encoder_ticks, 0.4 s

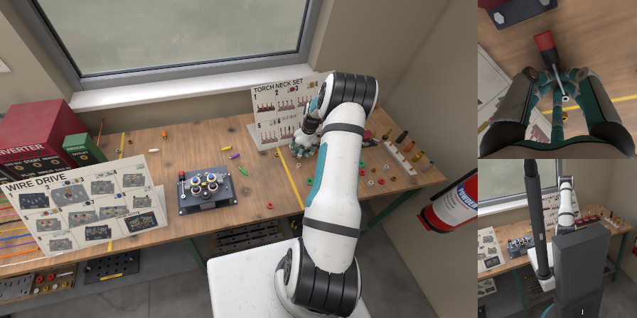R joints 27 55 84 0 41 -135, 605 -271 869, 0 0 -100, -32 95 0, 23, tips 0 -20 147, 19 -6 147, 11 16 147, -11 16 147, -19 -7 147. Torso joints 764. Base. Camera 16 168 1702, 59 -14 -80, -23 -97 0
2350,2674,3004,2050,2510,510,23,0,-20,147,19,-6,147,11,16,147,-11,16,147,-19,-7,147,764,0,0,2048

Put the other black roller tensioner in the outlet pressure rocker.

2350,2674,3005,2050,2510,509,0,0,-12,144,11,-4,143,6,8,143,-6,9,143,-11,-4,143,764,0,0,2048
